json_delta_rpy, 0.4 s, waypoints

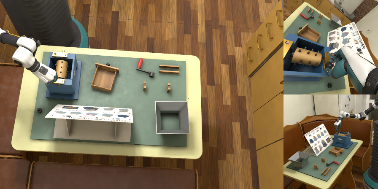R 494 -428 204, 0 0 -100, 98 19 0, 13, tips 15 26 124, 15 64 125, 7 45 63, -10 43 55, -22 42 51. Base. Camera 1145 -796 1817, -13 33 -94, 83 54 8

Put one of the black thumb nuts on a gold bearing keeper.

{"arm": {"position": {"x": 0.0, "y": 0.0, "z": -0.3}, "grip": 0.37, "thumb": {"thumb_x": -0.2, "thumb_y": -16.9, "thumb_z": 0.1}, "index": {"index_x": 0.0, "index_y": 20.0, "index_z": 0.0}, "middle": {"middle_x": 0.0, "middle_y": -2.0, "middle_z": 4.1}, "ring": {"ring_x": 0.0, "ring_y": -2.0, "ring_z": 4.0}, "little": {"little_x": 0.0, "little_y": -2.0, "little_z": 4.0}}, "base": {"forward": -0.1, "left": -0.1, "turn_left": 0.0}}
